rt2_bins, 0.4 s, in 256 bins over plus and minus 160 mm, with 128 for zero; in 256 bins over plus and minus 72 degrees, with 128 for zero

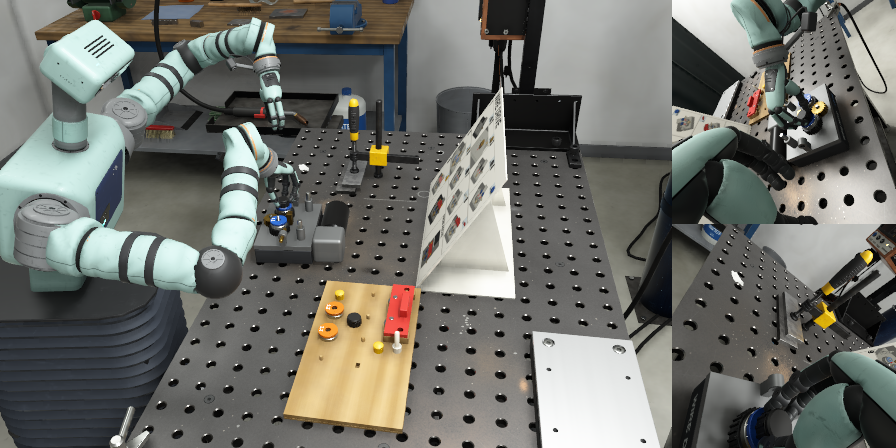R 491 58 92, -1 -1 -100, 67 74 -1, 16, tips 9 22 104, 20 48 106, 3 52 105. L 467 249 192, 0 0 -100, -36 93 0, 35, tips 13 -16 104, 18 -63 105, 3 -63 105. Camera 640 -1135 814, -2 83 -55, 100 -1 -5

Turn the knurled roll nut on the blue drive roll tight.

0 128 129 128 128 127 49 254 131 129 127 127 128 127 128 126 127 128 129 128 128 128 128 145 128 128 128 128 128 128 128 128 128
